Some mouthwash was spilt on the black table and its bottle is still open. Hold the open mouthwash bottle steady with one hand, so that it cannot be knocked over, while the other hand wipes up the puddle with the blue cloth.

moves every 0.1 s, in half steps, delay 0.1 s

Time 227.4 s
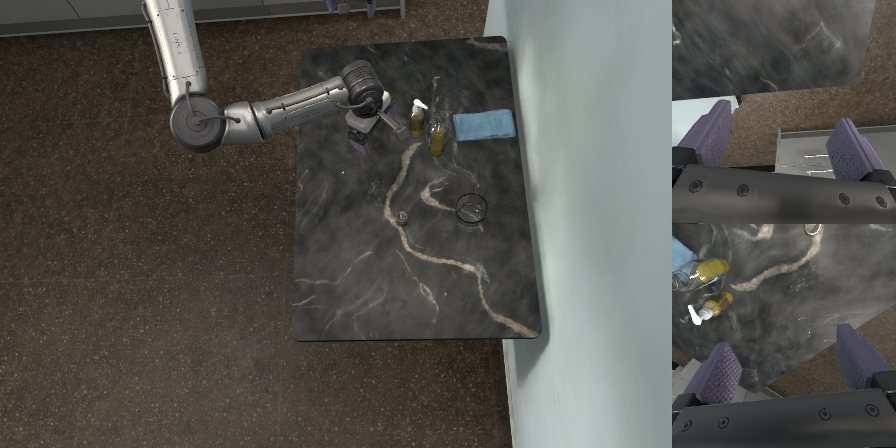C567 R487798428510599501441507420094e404742404 L475812528501600494405503530094e449777608

hold
B500498500
B500492500
B500483500
B500473500
B500464500
B500457500
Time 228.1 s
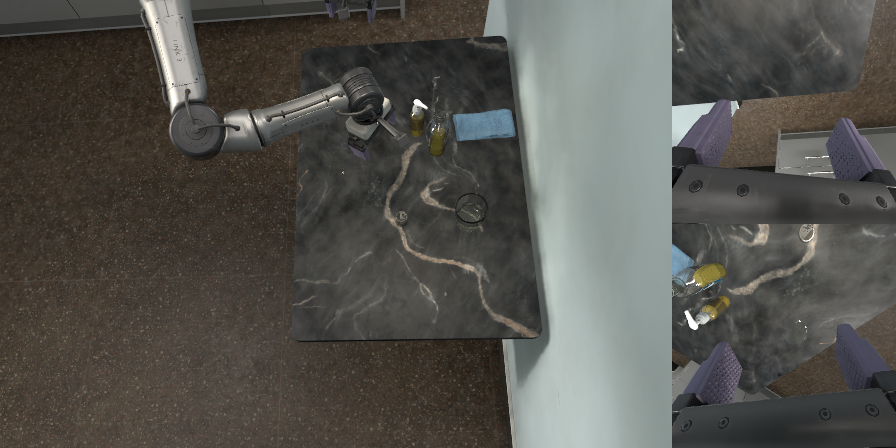C567 R487799422510599501441507420094e404742398 L475812523501600494405503530094e449777602

B500450500
B500444501
B500438501
B500433500
B500429500
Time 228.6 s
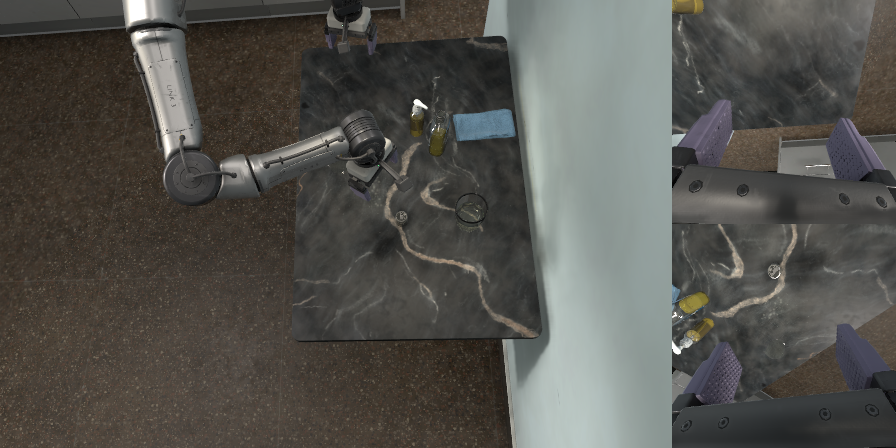C567 R487798392510599501441507420094e404742365 L475812493501600494405503530094e448777569

B500427500
B499426501
B499425500
B500426500
B500428500
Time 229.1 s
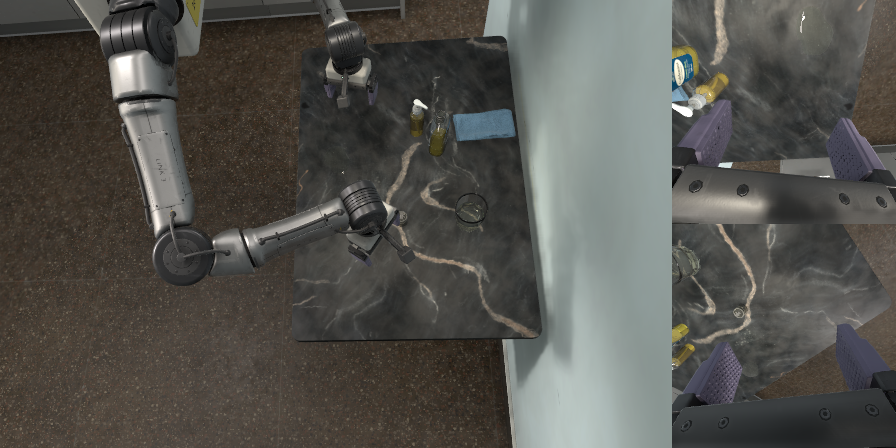C567 R485799354510599501441507420094e403742326 L473812455501600494405503530094e447777530

B500432501
B500436501
B500441500
B500446500
B500452500
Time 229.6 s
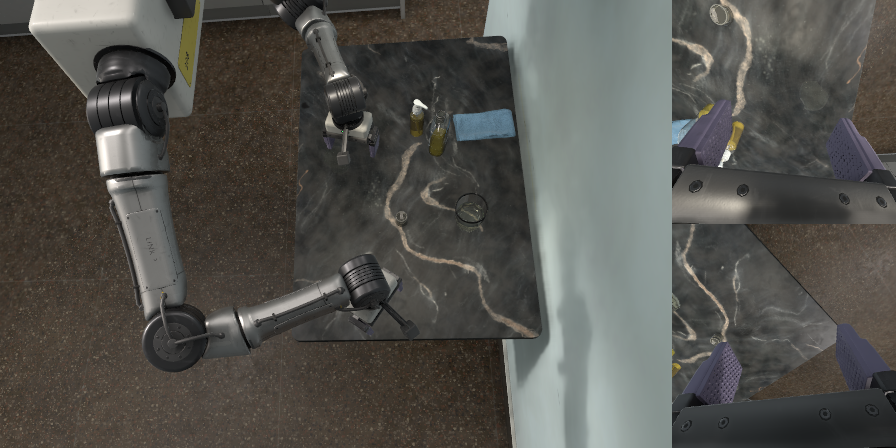C567 R485798321510599501441507420094e403742294 L473812421501600494405503530094e447777498

B499460500
B499468500
B500477500
B501486500
hold
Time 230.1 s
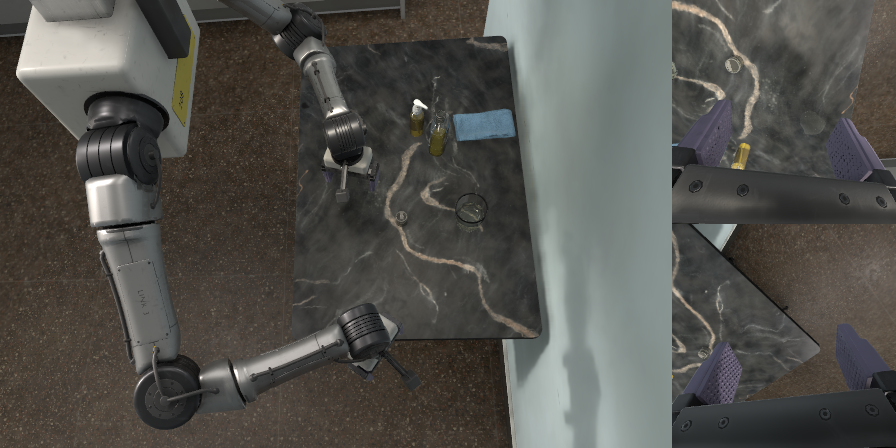C567 R485798304510599501441507420094e402742280 L472812404501600494405503530094e446777484

hold
hold
hold
hold
hold
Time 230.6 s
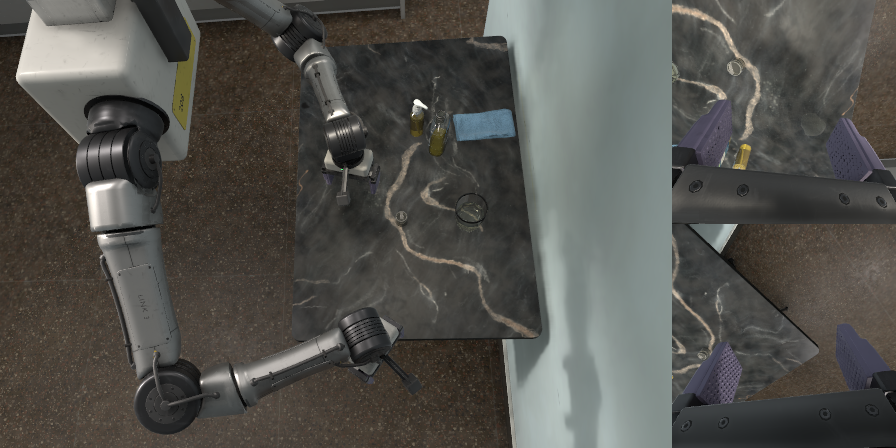C567 R485798303510599501441507420094e402742279 L473812403501600494405503530094e446777483

hold
hold
hold
Re499502498 L500498500e502504499
R500498500e501506497 Le504510499
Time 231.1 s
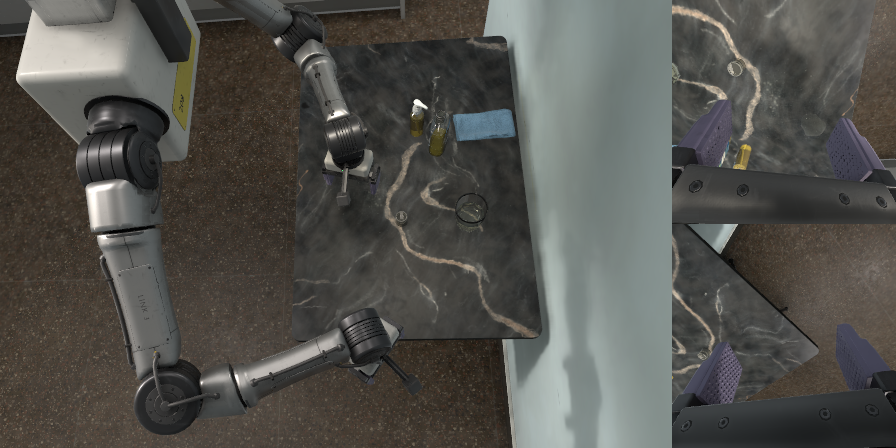C567 R485798303510599501441507420094e402742279 L473812403501600494405503530094e446777483

Re501508496 Le504514499
Re501510496 Le506516498
Re501512496 Le508518499
Re500514494 Le508520498
Re500514494 Le510524497
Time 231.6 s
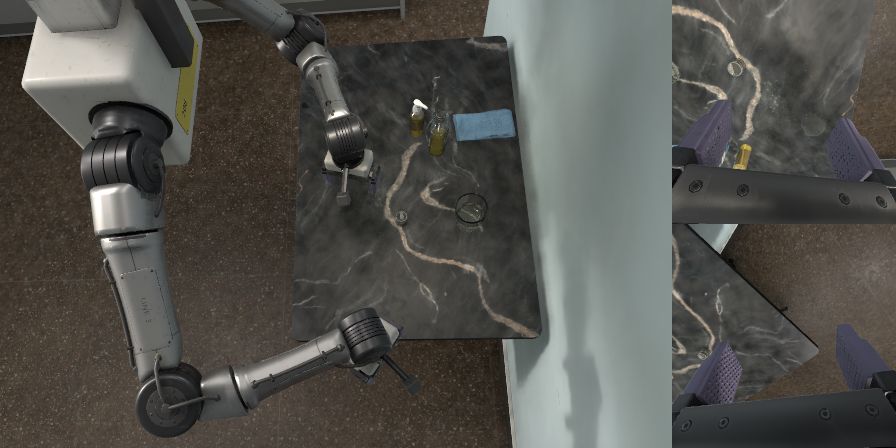C567 R485798303510599501441507420094e403745278 L473812403501600494405503530094e448781483

Re502516493 Le510526497
Re502520493 Le511528496
Re502522493 Le511530494
Re502522493 Le513532494
Re502524493 Le512532492
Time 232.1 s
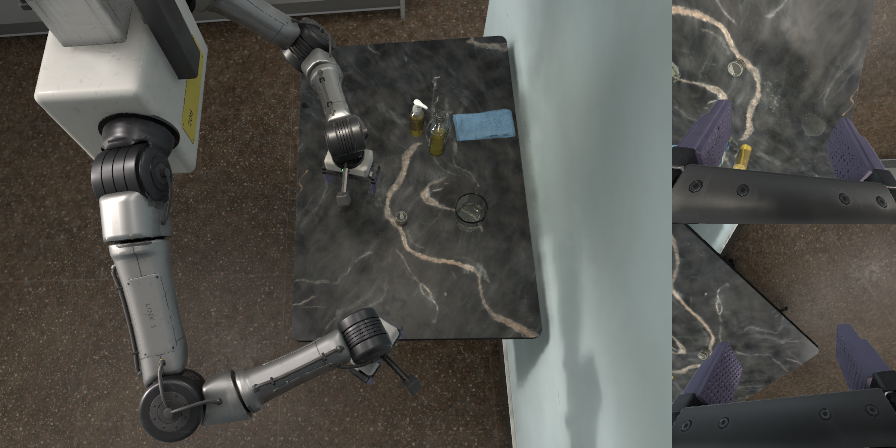C567 R485798303510599501441507420094e403750276 L473812403501600494405503530094e451789481

Re502524493 Le514532491
Re502526493 L500498500e514532491
Re504526494 Le513532489
Re504526494 Le516530491
Re504528494 Le524522496
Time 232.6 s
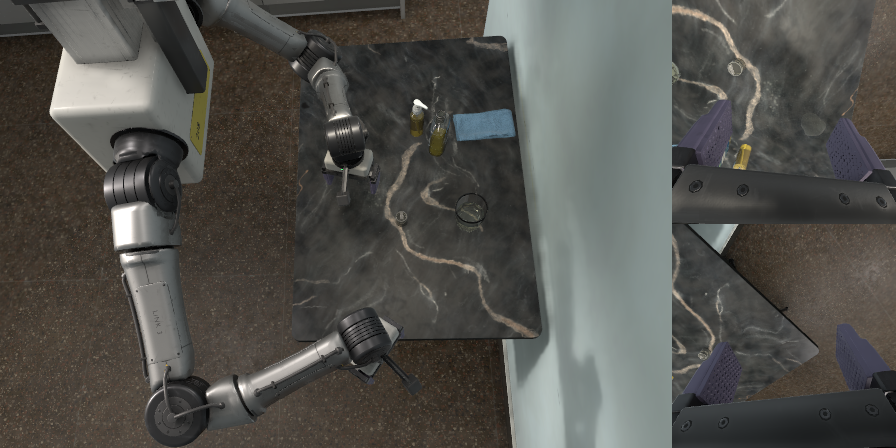C567 R485798303510599501441507420094e404757274 L473811403501600494405503530094e454797479

Re505530496 Le534512501
Re505530496 Le540504506
Re505530496 Le540502506
Re506532498 Le535504503
Re506532498 Le532504502
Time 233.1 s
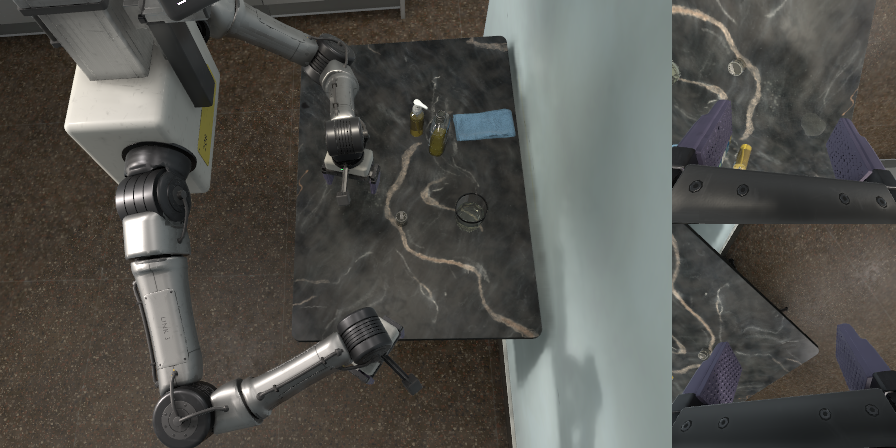C567 R485798303510599501441507420094e404763273 L473811403501600494405503530094e462799480

Re508532498 Le530504501
Re508532499 L500502500e527506500
Re508534499 Le525508498
Re508534499 Le522508497
Re508530499 Le518506496
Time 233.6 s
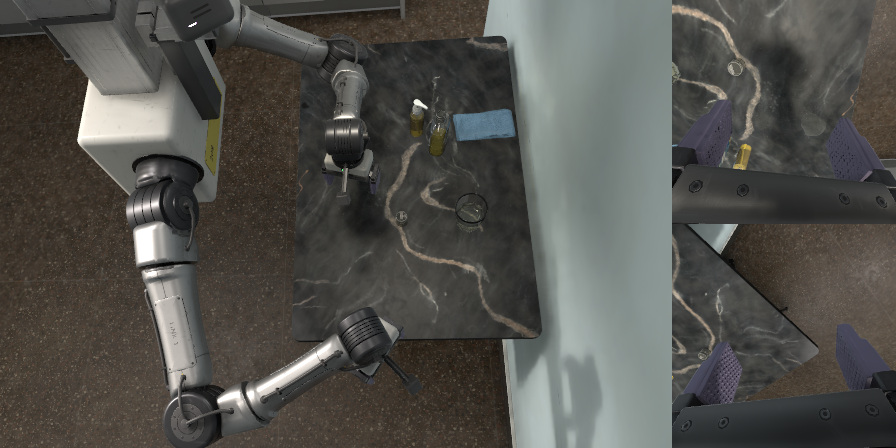C567 R485798303510599501441507420094e407773273 L473812403501600494405503530094e470801480

Re506522500 Le514504498
R500502500e506518500 Le510502499
Re504516501 Le508502499
L500502500
Re502508499 Le504502501
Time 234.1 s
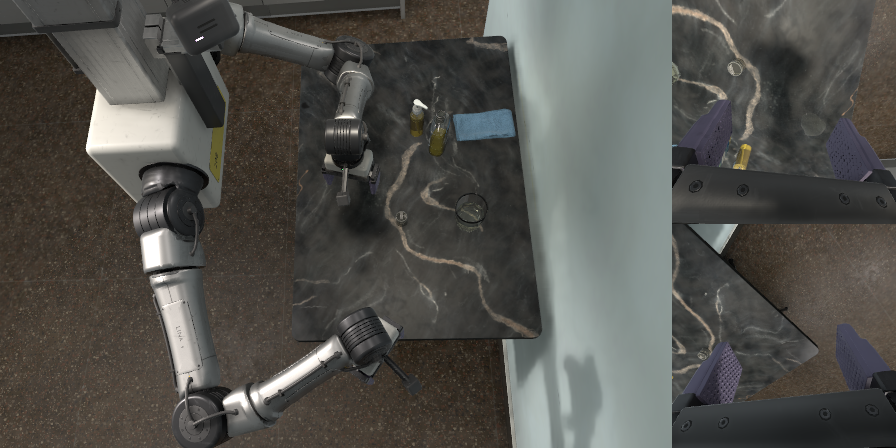C567 R485798303510599501441507420094e408777273 L473812403501600494405503530094e473802479

R500502500
hold
hold
hold
R503504510502508499474e502494499 L506500506497498499460e502494514
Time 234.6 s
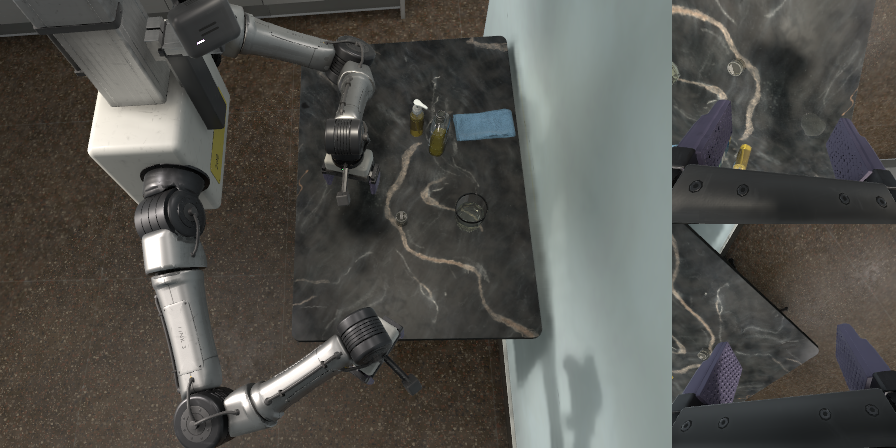C567 R485798303510599501441507420094e408778273 L473812403501600494405503530094e473802479

R506506519506518500500e504492499 L513500515495496497460e505490528
R509508533510530499500e511504503 L523500526492494496460e502492539
R512512542515540499500 L530500532491492497500
R514516554519552500500 L536498539488488495460
R517518564521562501500 L540498546486486496463
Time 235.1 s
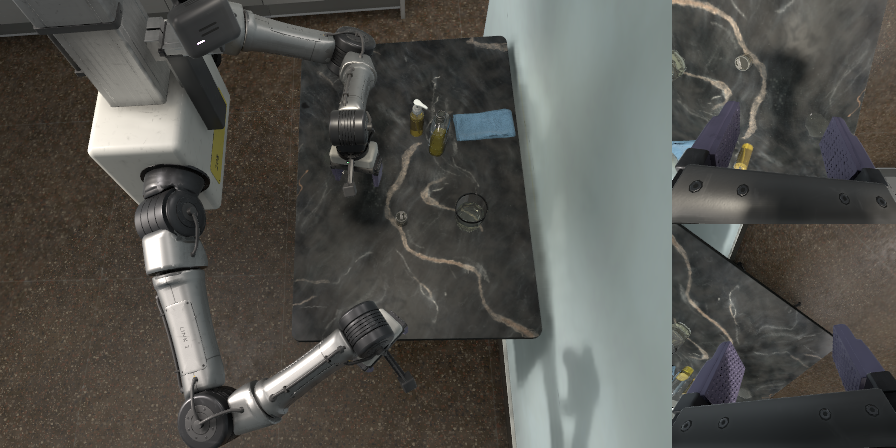C567 R486800309511599506426512433084e410779274 L477812408504599489404506526075e474801487

R518522576524572503500 L546498552484486495500
R521524584527578506500 L552496557481484494500
R522524586530582509500 L553496560481484494500
R522524586533582512500 L553496560482484495500
R522524586534582514500 L553496559480484496500
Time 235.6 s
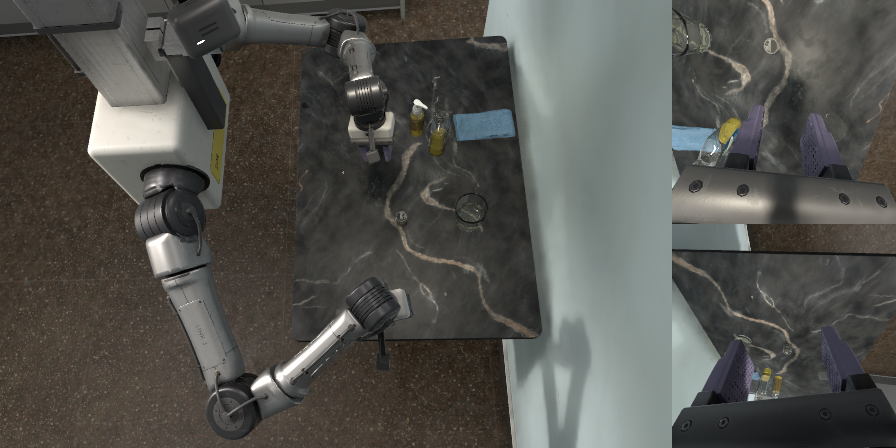C567 R492805328516597519402517494068e419792280 L489811421510596475402514511038e469803504

R522524586533582517500 L553496559480484496500
R522524587534580520500e535564556 L553496560480484496500
R522524587535578522500e533566561 L555498560480484496500
R523522585536578526500e527564565 L555500558480484498500
R522522586537576528500 L554500556480486498500
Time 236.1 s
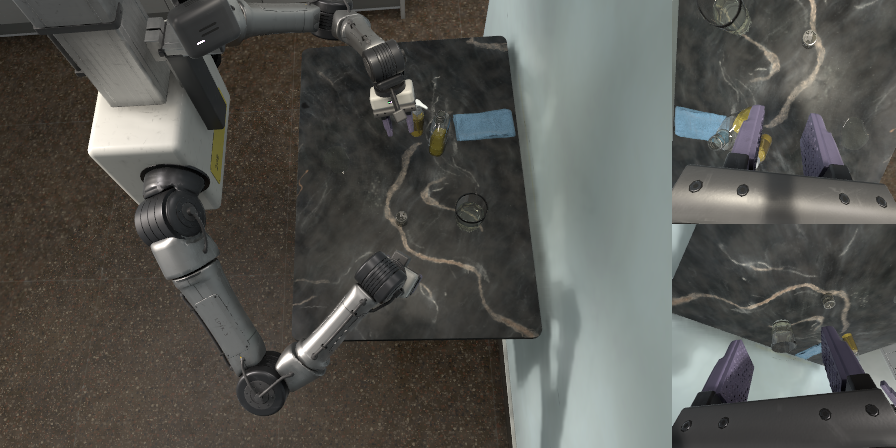C567 R498812352521591536427490567068e430811297 L505810438519589459402517493038e460805522

R522522586537574530500 L555500558479486499500
R522524586538574532500 L555502560479486499500
R522524586539574536500 L555504558479486499500e473502534
R522522586540570538500 L556506555479486499500
R522522586540568539500 L556510555477486499500
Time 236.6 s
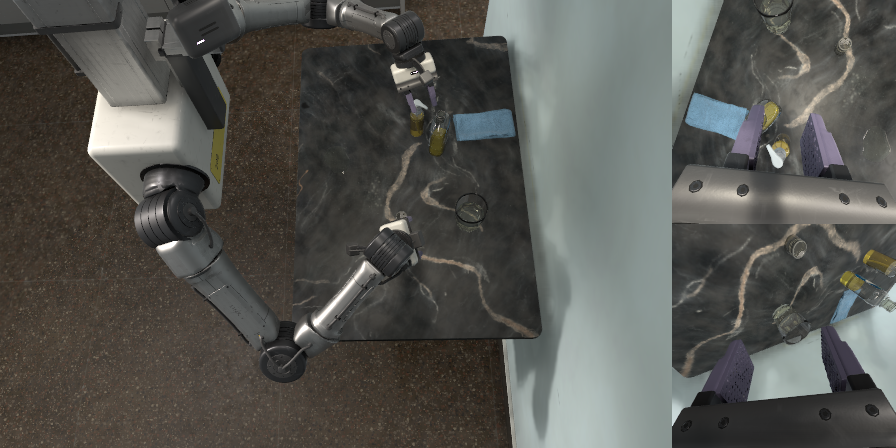C567 R504818374525582551490450586068e434825317 L519810452525580446404515478038e453806530

R522522586541568541500 L557512553477486501500
R522522586541566543500e498550604 L557516553477486501500
R522522586543564547500 L559520550477488501500
R522522586543560549500 L558528548477488501500
R521522584542558551500 L556534543477488501500
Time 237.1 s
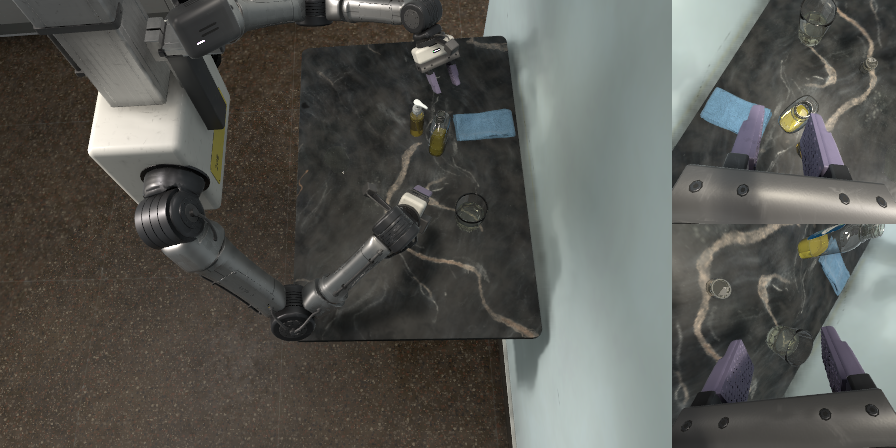C567 R509823394528572563550433555068e434835337 L532813465531569435407509465038e450808531

R521522584543556553500 L550538532479490501500
R521520584543554553500 L545538523482492502500
R520520582541550554500 L542542518488494502500
R519518578540546552500 L538548515494496500500
R515518567534540546500 L539556508
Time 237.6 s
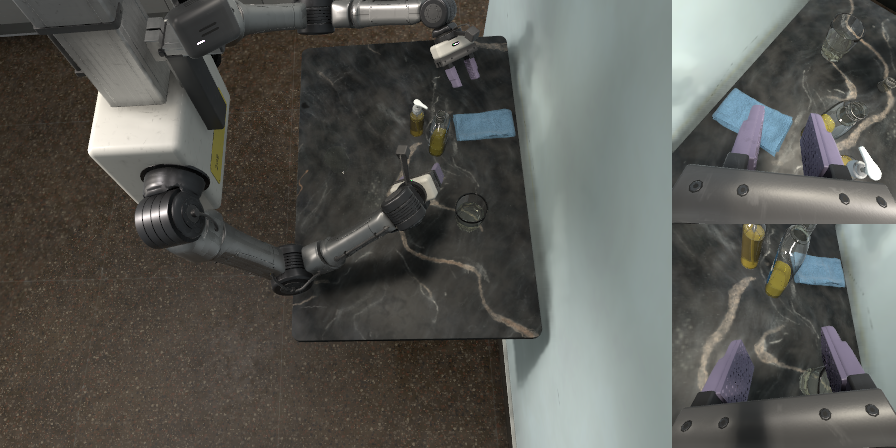C567 R515828416530560574591458496068e431840365 L545823473535558426409500457038e451812526

R512516557530532541500 L538564500
R512510544523524532500e495494542 L534564493
R511508534519518525500e501496515 L528558489
R511508532511512515500e504496505 L522548489
R507510535507506508500e507496502 L515540489
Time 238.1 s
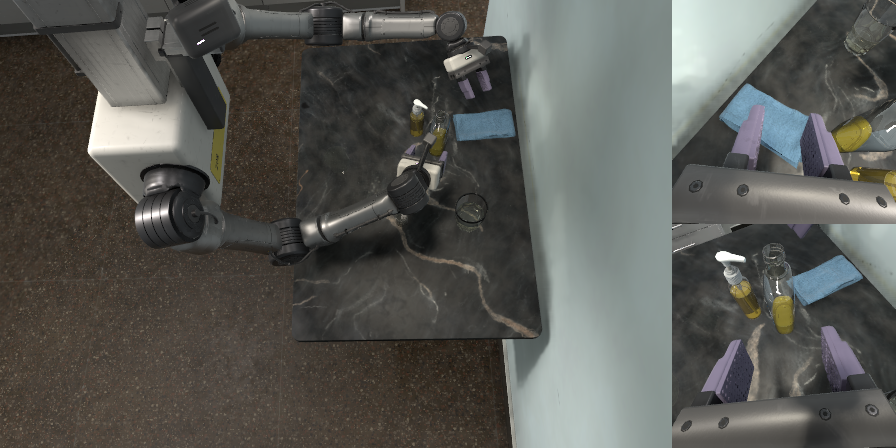C567 R518832430532551580594495465068e429840380 L554838473536557426410500457038e456813517

R508510537e511496494 L510530492
R508508531e511496494 L507522496
R505506515 L505512496
hold
R498502501
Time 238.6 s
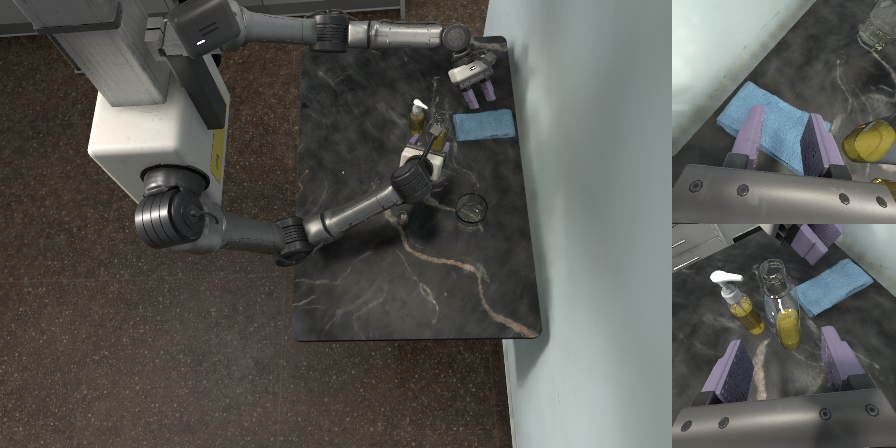C567 R520834438532550580593500463068e431839380 L557845471536557426410500457038e459813512

hold
hold
hold
R505506509 L503506495
R509514522 L506514492
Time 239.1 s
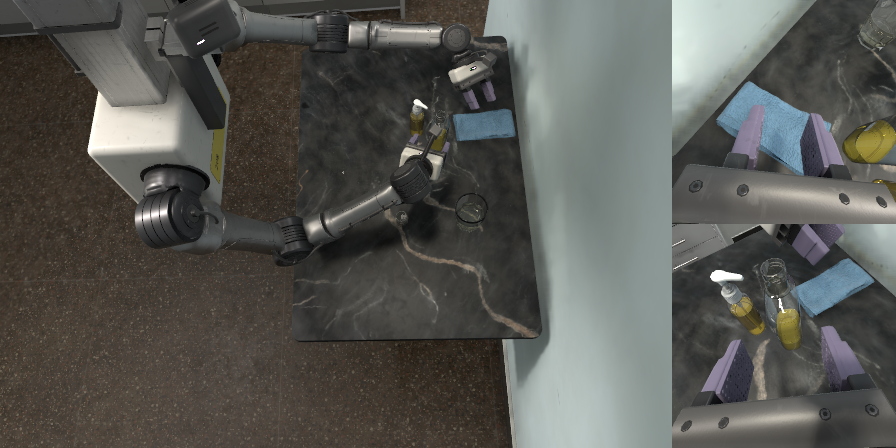C567 R520834438532550580593500463068e431839380 L557845471536557426410500457038e459813512

R516522537e512490511 L508522487
R519526546e521488499 L510528484
R521530550e525486505 L511534482
R520532548e522484516 L511538482
R516526543e521486512 L508536487
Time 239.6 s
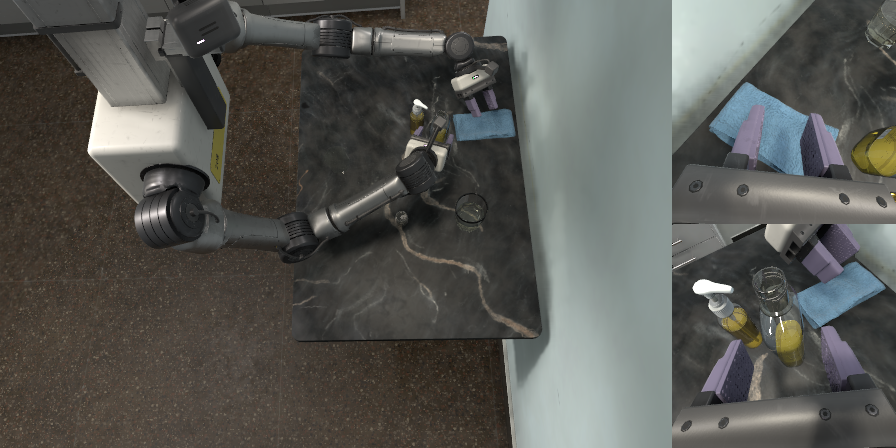C567 R525841448532550580593500463068e436835383 L559852467536557426410500457038e463812504

R511520534e520488498 L506532492
R508514518498502501500e515492495 L503526495501500502500
R506508511498502501496 L503518495
R502504508500500500500 L502514499
L501510502
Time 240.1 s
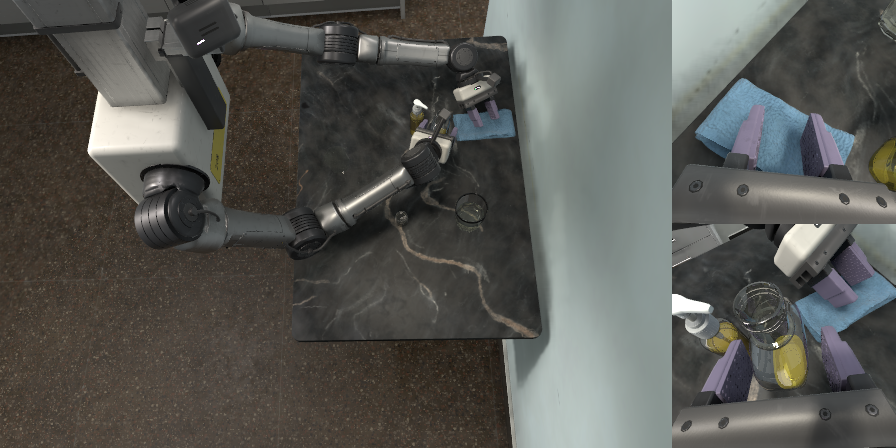C567 R527845455533551580593500462068e439833383 L560859465535557426410500457038e465810500

R500500500 L499510503
R499500498500500500496 L499508498
L499506498
R500500500500500500496
L501500502
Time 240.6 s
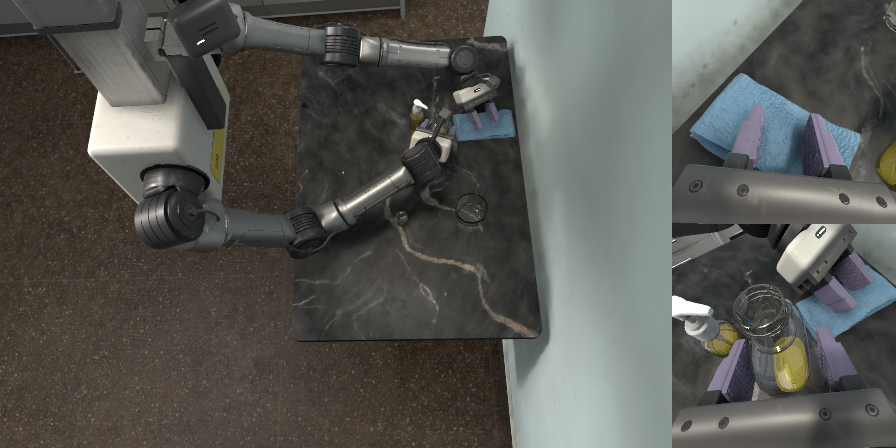C567 R527845455532550580593500463060e439833383 L560861465535557426410500457038e466810498

R500500500500500500496
hold
R502500499500500500496
L499504498
R500500500500500500496 L500506500
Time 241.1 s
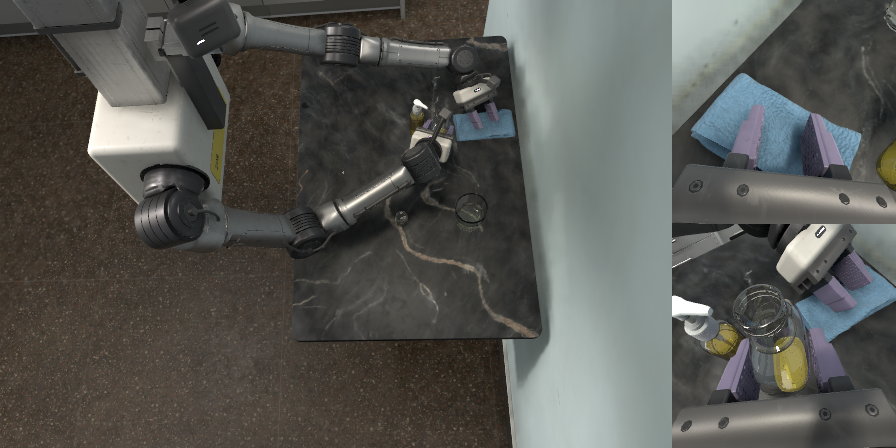C567 R527845455532550580593500463048e439833383 L560861466535557426410500457038e466810498

L500506500
R500500500500500500496 L500506500500500500490
R500500500 L500506500500500500490
R500500500500500500496 L498506501500500500490
L498508501500500500490
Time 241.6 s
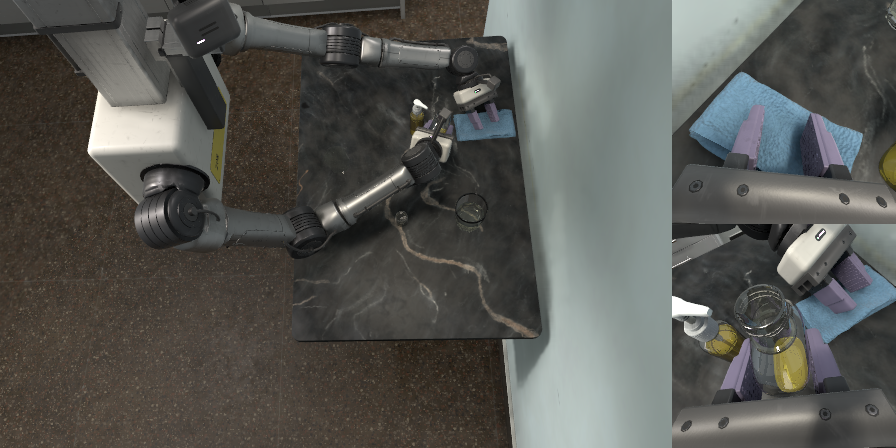C567 R528845455533550580593500463043e439833383 L561862465535557426410500457032e467809497

L496508499500500500490
L496508499503500501490
L496508501503500501491
L496506501501500502492
L496506501501500502495
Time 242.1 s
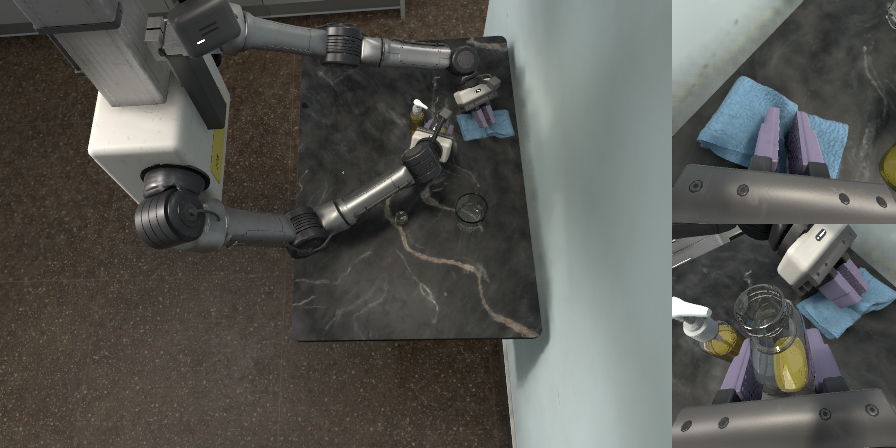C567 R528845455533550580593500463043e439833383 L561862465535557426410500457009e467809497

hold
hold
hold
hold
L496508501500500500490
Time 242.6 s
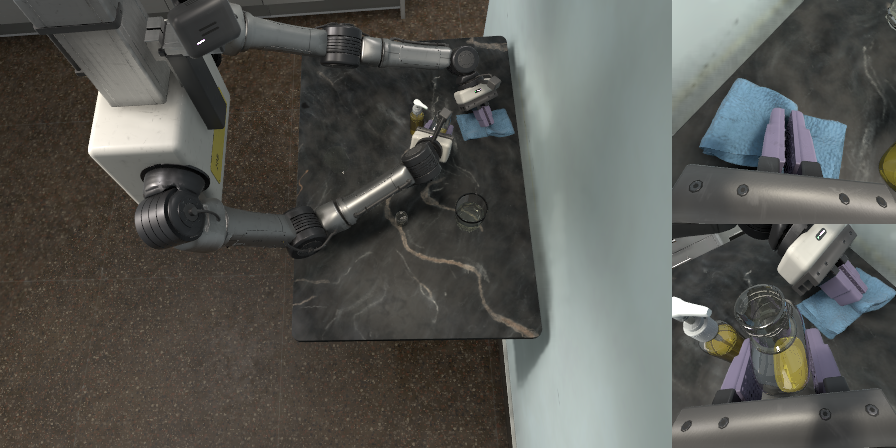C567 R528845455533550580593500463043e439833383 L561862465535557426410500457005e467809497

hold
hold
L496506499
hold
hold
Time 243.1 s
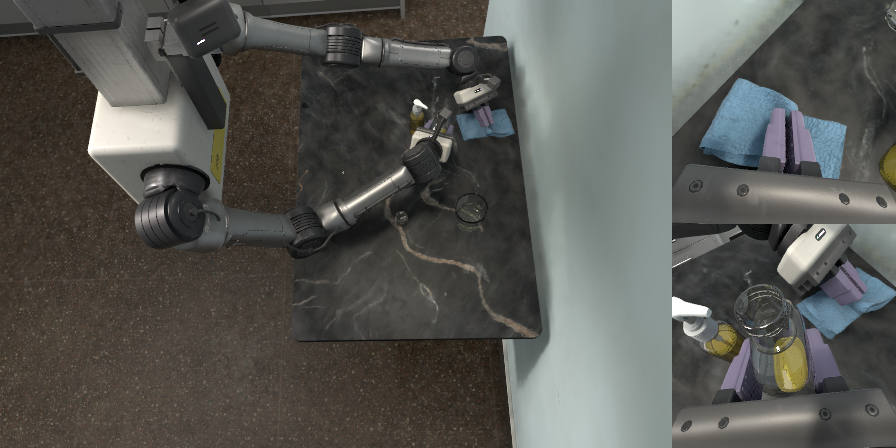C567 R528845455533550580593500463043e439833383 L561862465535557426410500457004e467809497

hold
L497488503
L494474508
L494452515503500501500
L492434521
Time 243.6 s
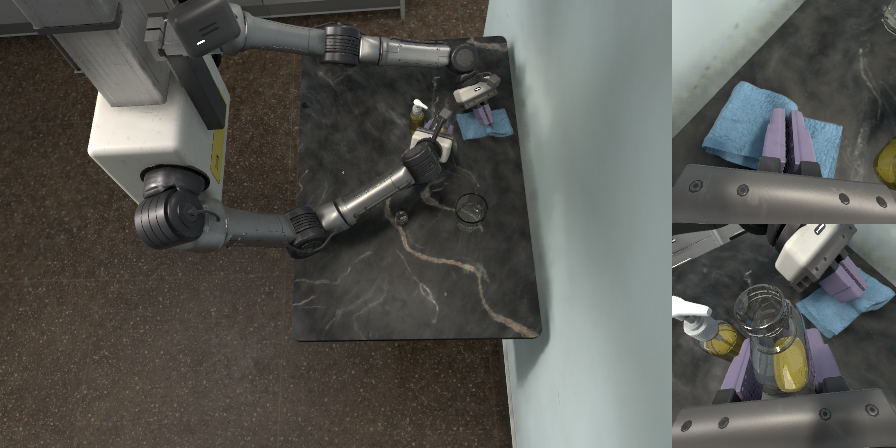C567 R527845455533550580593500463043e439833383 L560858466535557426410500457004e464811502

L487418530
L478414541500502500500
L465420555
L455432567501502502500
L443458577501502502500
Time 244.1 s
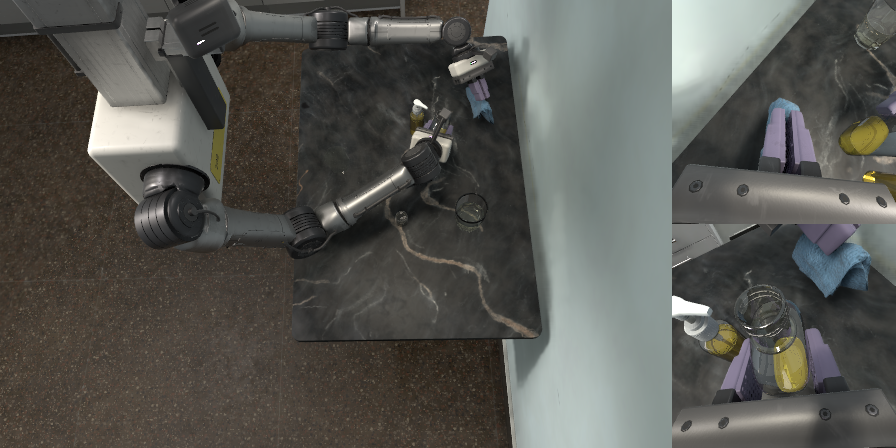C567 R527845455533550580593500463043e439833383 L555840475535558427410500457004e458812515

L434478581502504499500e439502579
L420492572
L410496561501502502500
L401500545501502502500
L397500534501502502500
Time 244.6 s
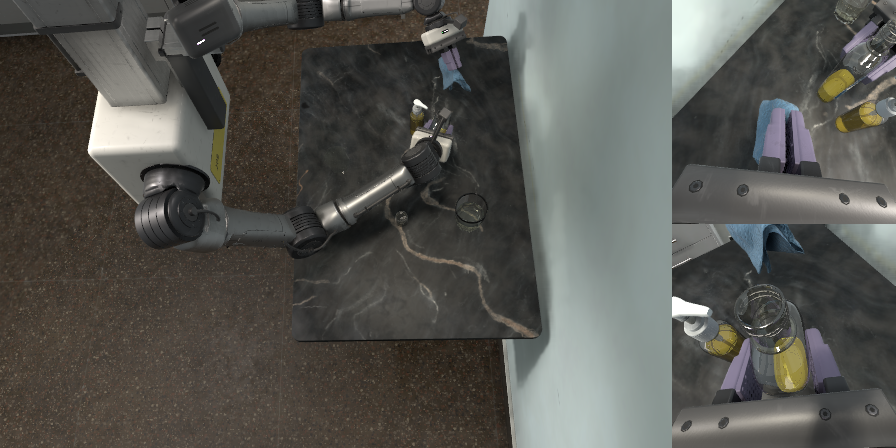C567 R527845455532550580593500463043e439833383 L535833495533560427409500459004e436814539

L393500520503502501500
L391500508
L391502494501502502500
L393502480
L399504461500502500500
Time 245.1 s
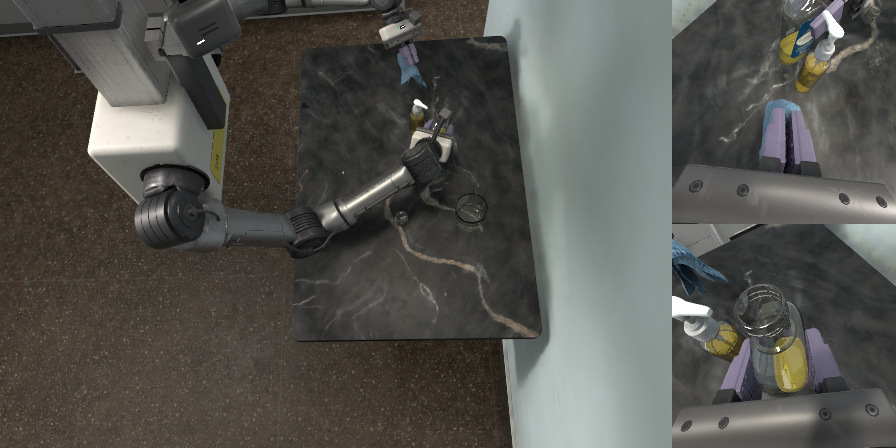C567 R527845455532550580593500463043e439833383 L510833498532561428408500460004e416812551

L405506447500504500500
L415506433
L423506424503502501500
L432508415
L441510410
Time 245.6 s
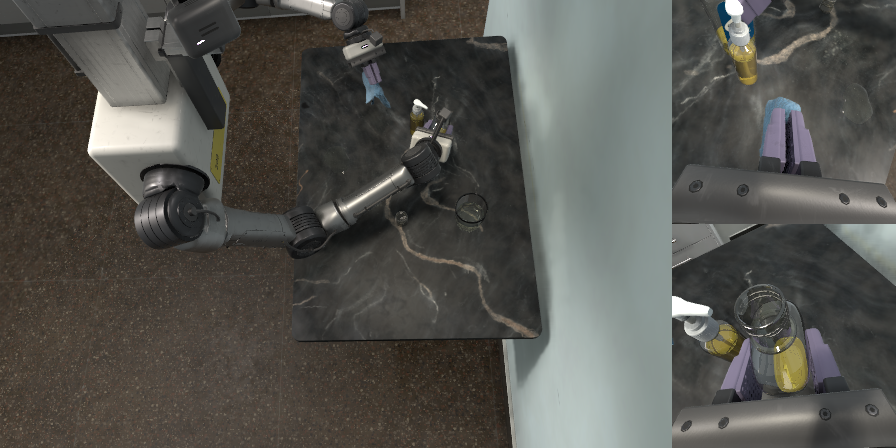C567 R527845455532550580593500463043e439833383 L486834484530562428408500462004e400810556

L446516406500502500500
L446522406501502502500
L447534410503502501500
L452548417503502501500
L457564428
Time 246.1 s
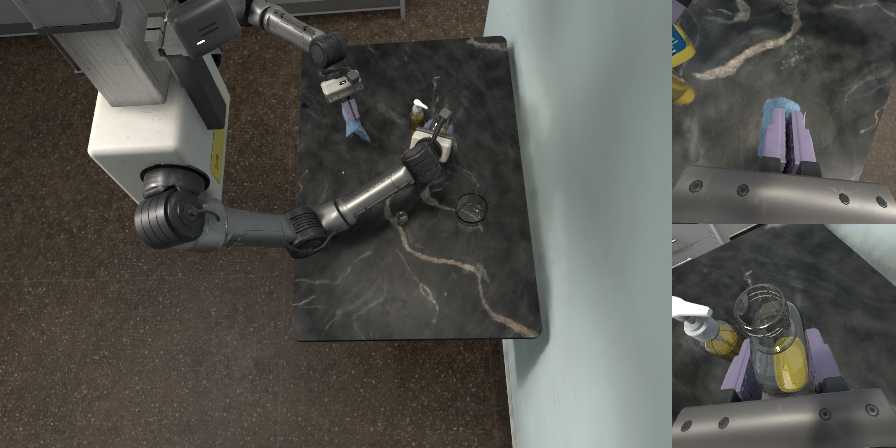C567 R527845455532550580593500463043e439833383 L471840461529564428407500463004e397821548

L465572438500502500500
L472572454
L482566470503502501500
L488554483
L494538489
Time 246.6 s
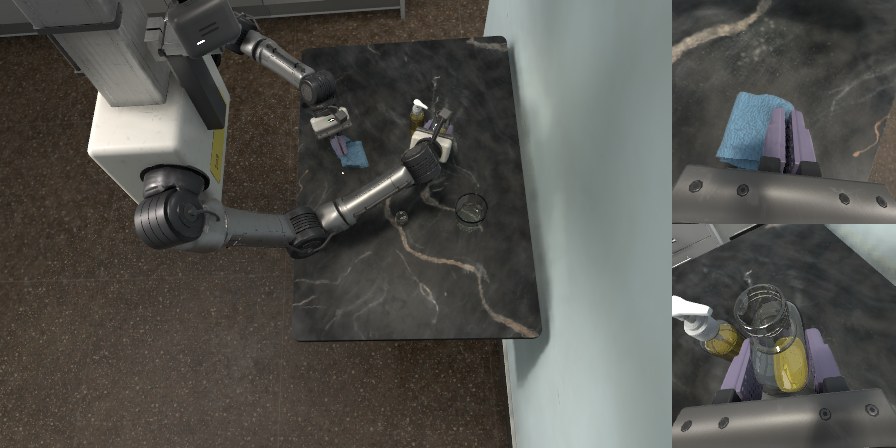C567 R527845455533550580593500463043e439833383 L463857446527564428407500464004e391832535

L496520495
hold
hold
hold
L499504509
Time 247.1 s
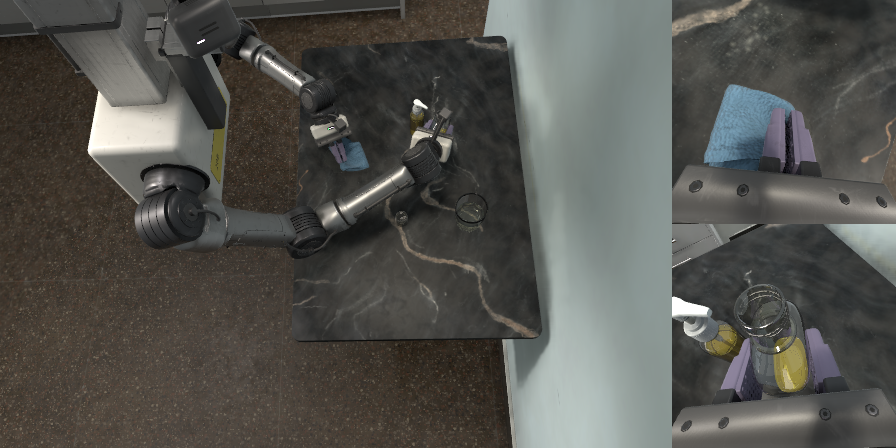C567 R528845455533550580593500463043e439833383 L462861445527565429406500465004e389833533

L497504524
L490504535
L476504537
L467504521
L465504495
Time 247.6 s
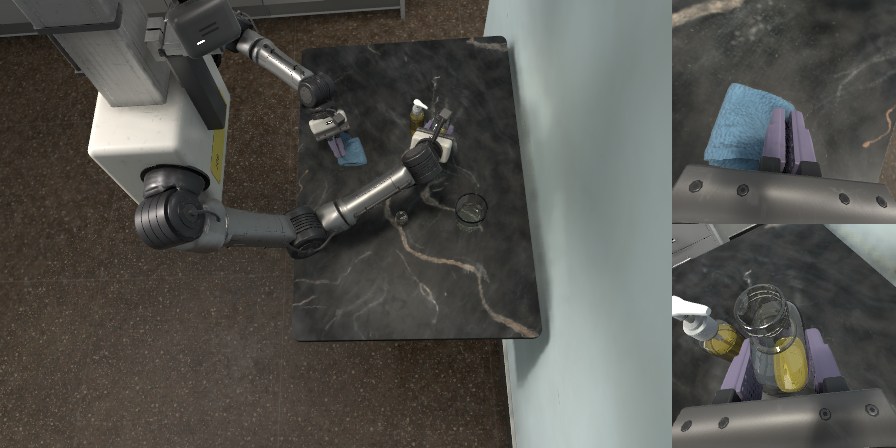C567 R528845455533550580593500463043e439833383 L459861451527564428406500465004e386829539

L477504468
L495504447
L520504445
L543504457
L551504488
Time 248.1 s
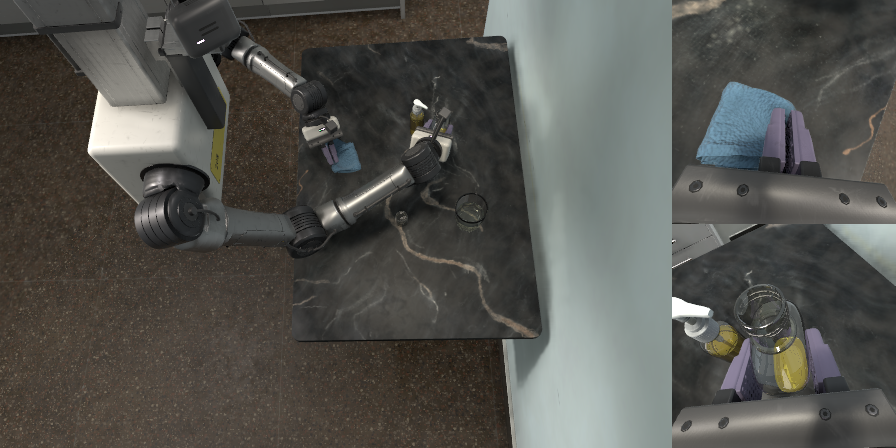C567 R527845455533550580593500463043e439833383 L457861443527565429407500465004e385834532

L546502525
L525504557
L500504576
L469504573
L443504558
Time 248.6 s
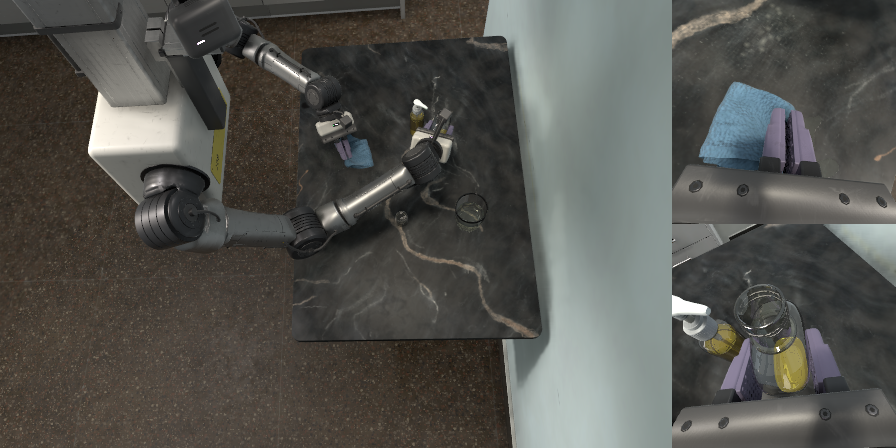C567 R528845455533550580593500463043e439833383 L465861449527564428406500465004e390832536

L430504525
L431504482
L451504447
L477504423
L506504416
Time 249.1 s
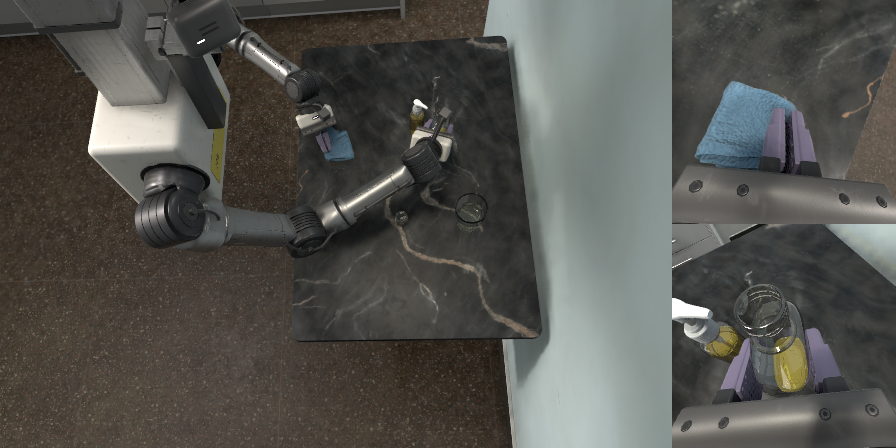C567 R527845456532550580593500463043e439833383 L451861452527565429407501464004e379827540

L530504419
L553504436
L571504460
L574504495
L566504533
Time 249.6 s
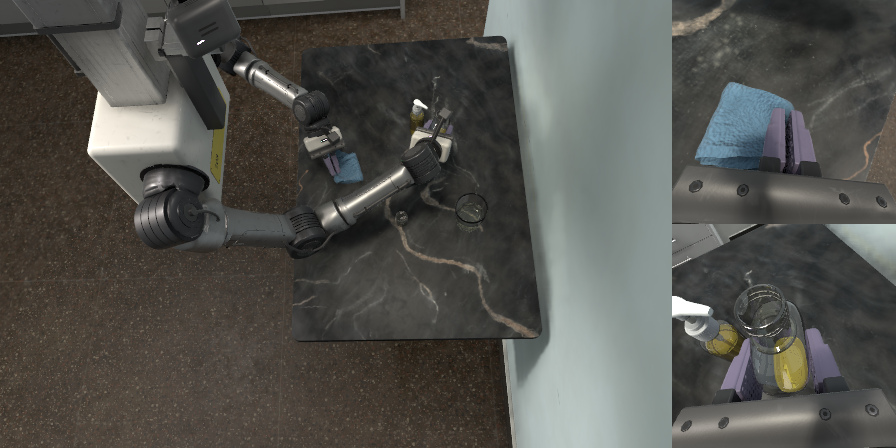C567 R527845455533550580593500462043e439833383 L459861435527565429406500465004e387839523

L543504568
L516504587
L487504588
L463504581
L442504561
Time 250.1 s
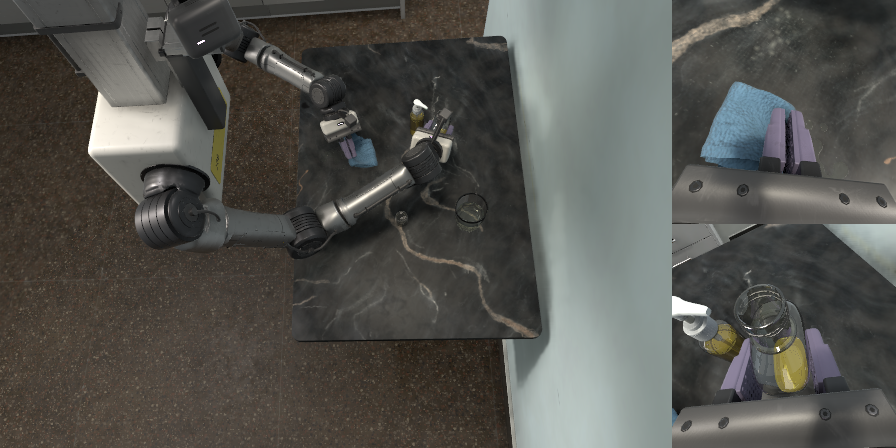C567 R528845455533550580593500463043e439833383 L468861450527564428406500465004e391833533

L426504537
L425504501
L437504462
L460504429
L489504413
